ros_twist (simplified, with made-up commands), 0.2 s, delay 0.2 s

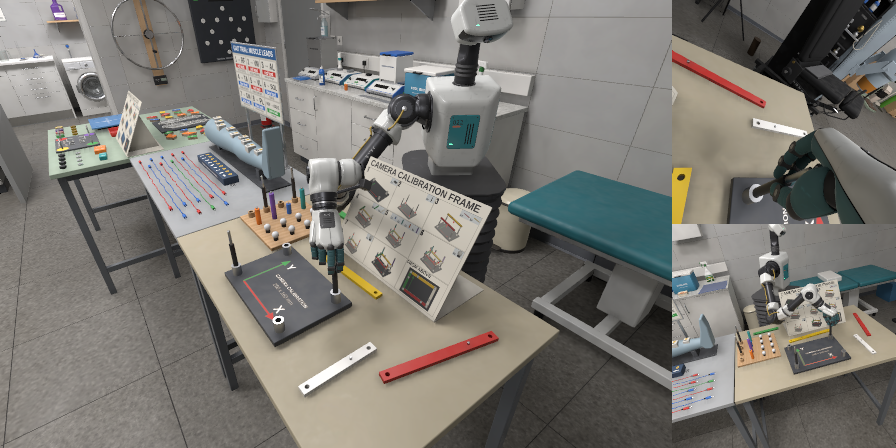R 528 -371 926, 1 -1 -100, 98 18 0, 4, tips 17 40 124, 22 59 123, 4 59 122, -10 40 66, -21 39 60. Base. Camera 1226 -295 1466, -85 -8 -52, -8 100 -4

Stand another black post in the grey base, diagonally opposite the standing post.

twist: {linear: {x: 0.000, y: 0.000, z: -0.022}, angular: {x: 0.00, y: 0.00, z: 0.00}}
gripper: {position: 0.000}
thumb: {thumb_x: 0.000, thumb_y: 0.000, thumb_z: 0.000}
index: {index_x: 0.000, index_y: 0.000, index_z: 0.000}
middle: {middle_x: 0.000, middle_y: 0.000, middle_z: 0.000}
ring: {ring_x: 0.000, ring_y: 0.000, ring_z: 0.000}
little: {little_x: 0.000, little_y: 0.000, little_z: 0.000}
cmd_vel: {linear: {x: 0.000, y: 0.000}, angular: {z: 0.00}}
